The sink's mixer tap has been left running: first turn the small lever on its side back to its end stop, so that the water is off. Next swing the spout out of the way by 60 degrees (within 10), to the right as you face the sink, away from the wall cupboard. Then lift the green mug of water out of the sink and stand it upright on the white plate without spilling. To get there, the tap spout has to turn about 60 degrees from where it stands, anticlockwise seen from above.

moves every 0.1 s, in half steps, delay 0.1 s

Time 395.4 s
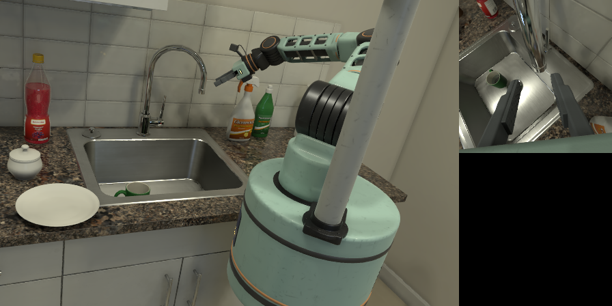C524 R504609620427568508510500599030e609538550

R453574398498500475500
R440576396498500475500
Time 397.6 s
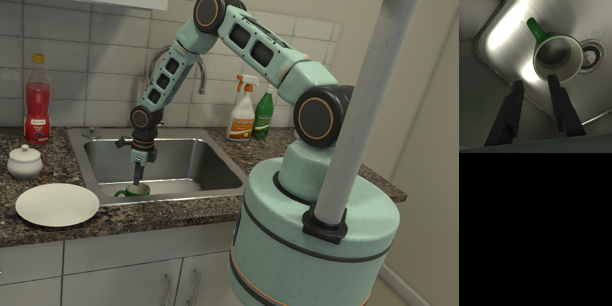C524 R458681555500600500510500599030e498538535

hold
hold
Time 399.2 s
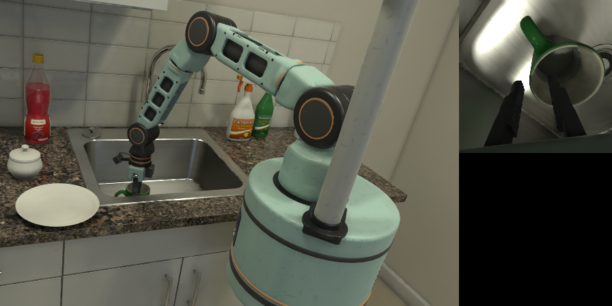C524 R457696555500600500510500599030e495550536

R500522500
hold
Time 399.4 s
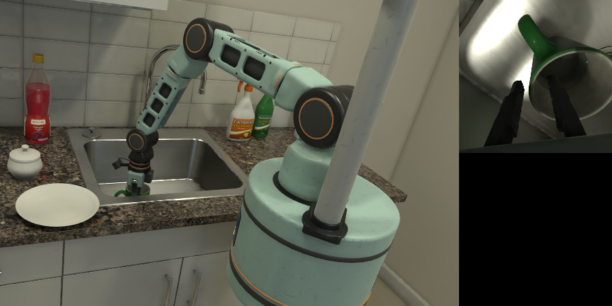C524 R457700555500600500510500599030e495554536

R502502499500500500470
hold
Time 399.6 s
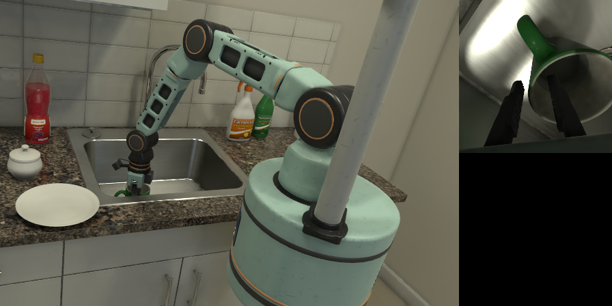C524 R457700555500600500510500599030e494555536

hold
hold
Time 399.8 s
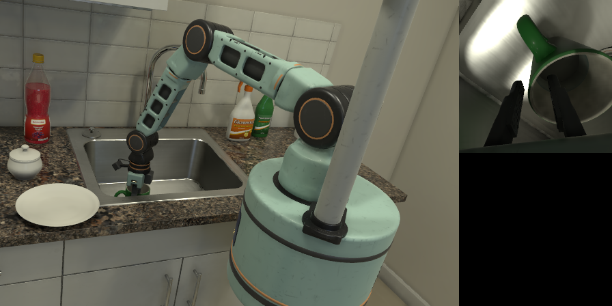C524 R457700555500600500510500599028e494555536

R500498500
hold
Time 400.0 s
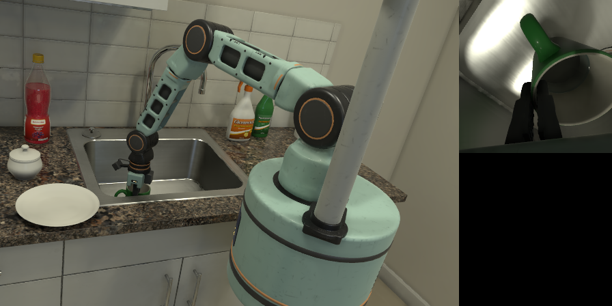C524 R457700555500600500510500599005e494555536

hold
hold
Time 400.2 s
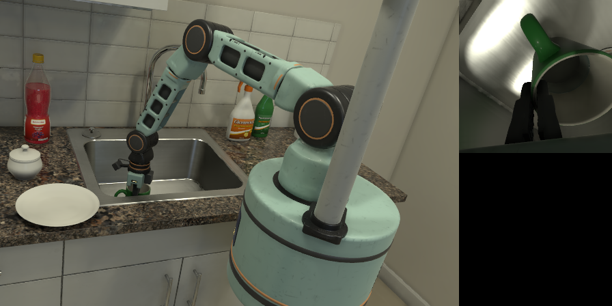C524 R457700555500600500510500599005e494555536

R500480500
R501460497
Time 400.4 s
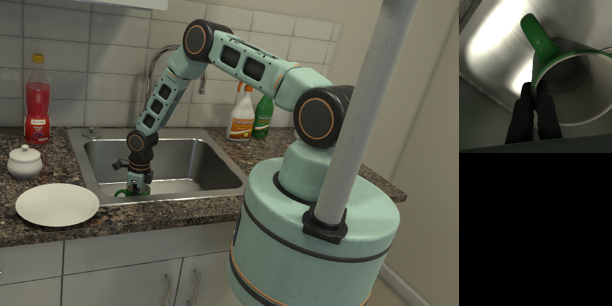C524 R457700555500600500510500599005e495555536

R497428491
R494404477
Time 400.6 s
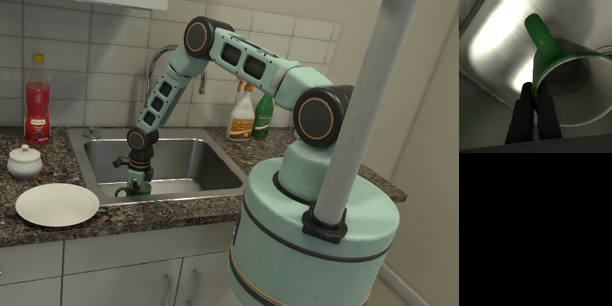C524 R457695555500600499510501599005e495550536

R488386455
R484382436
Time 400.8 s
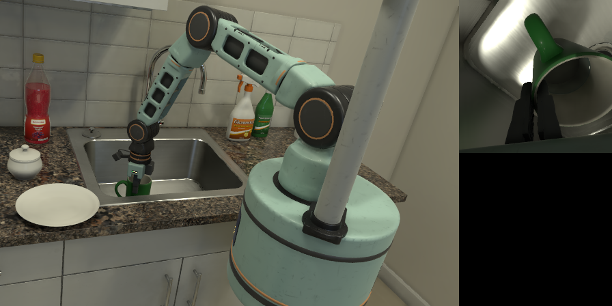C524 R456687552500600499510501599005e495542534

R481384422
R478388414
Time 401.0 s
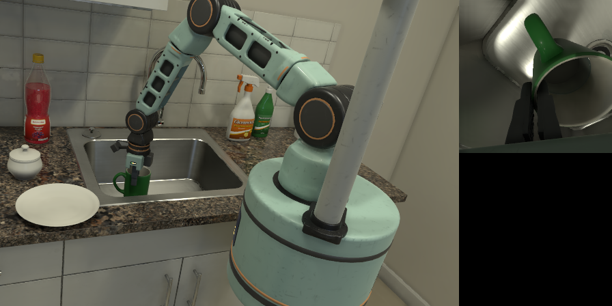C524 R455679547500600499510501599005e495537532

R477392411
R474396409
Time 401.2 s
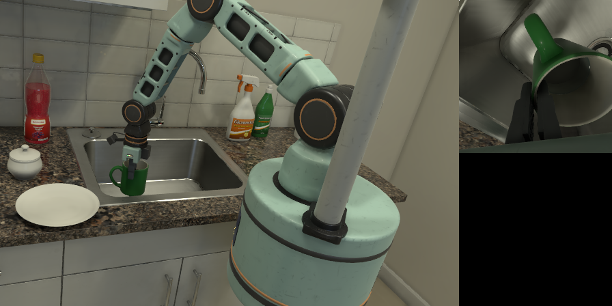C524 R453668539500600500510501599005e494524524

R469400405
R462406403
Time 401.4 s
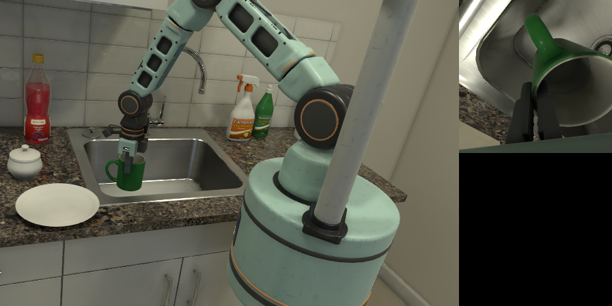C524 R450660531500600499510501599005e494517518

R456414399
R448424395
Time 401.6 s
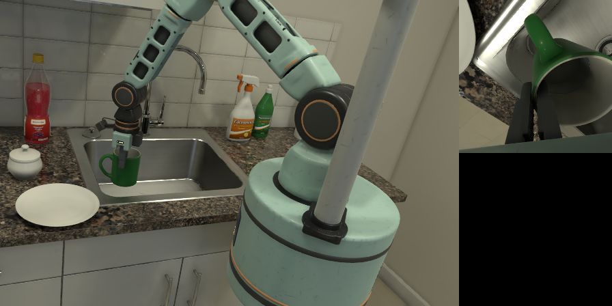C524 R447653523500600499510501599005e493511511

R441438392
R432452390
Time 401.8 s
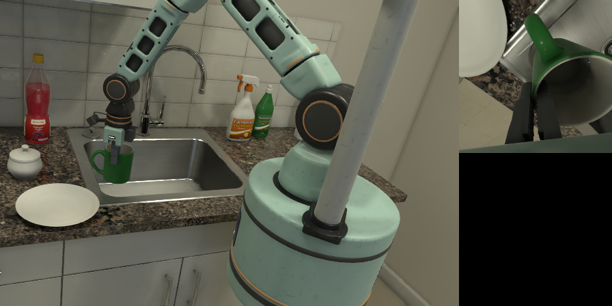C524 R444649516500600499510501599005e493509508

R425466389
R421478390
